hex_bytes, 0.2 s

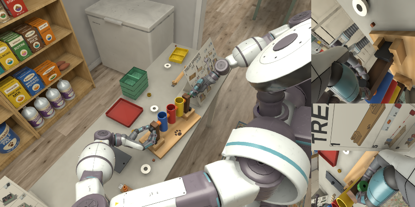R 155 922 847, -69 0 -72, -24 94 24, 13, tips 21 35 153, 23 82 155, 9 55 79. L -82 924 600, 69 0 72, -63 -49 60, 18, tips 21 -36 153, 34 -73 154, 9 -76 154. Base. Camera 1907, -4 76 65, 100 6 0

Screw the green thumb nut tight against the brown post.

800800800800800800E537F37638177E78AE8198007F3835800800800800800800F90800800800800800800800800800800800800
